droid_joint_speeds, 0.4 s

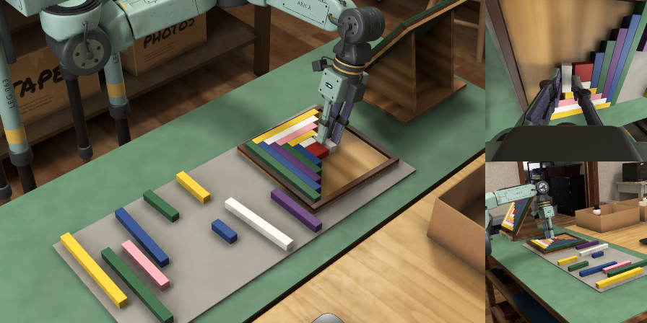R joints -81 100 87 82 -114 -95 0, 672 309 846, -1 -26 -97, -5 -96 26, 20. Torso joints 569. Base. Camera 1419 -580 1769, -57 50 -66, 66 75 0

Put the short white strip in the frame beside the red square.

[0.00, 0.01, 0.00, 0.02, -0.01, 0.01, -0.02, 0.73, 0.000, 0.000, 0.000, 0.000]
